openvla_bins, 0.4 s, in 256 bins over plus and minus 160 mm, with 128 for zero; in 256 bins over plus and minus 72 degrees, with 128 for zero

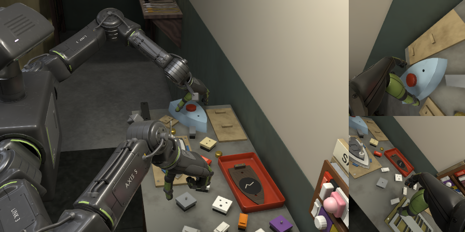R 26 172 886, -3 84 55, 87 -25 42, 68, tips 15 5 125, 24 88 126, 6 88 126, -10 40 66, -21 39 59. L 64 -41 1388, -20 62 76, -85 27 -45, 96, tips 15 13 123, 23 -106 124, 6 -106 126, -10 -40 66, -21 -39 60. Base. Camera 782, 3 -84 -55

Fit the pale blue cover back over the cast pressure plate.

128 128 128 128 128 128 181 128 128 128 128 128 128 128 128 128 128 128 128 128 128 128 126 137 132 128 129 129 255 128 128 128 128 128 128 128 128 128 128 128 128 128 128 128 128 128 128
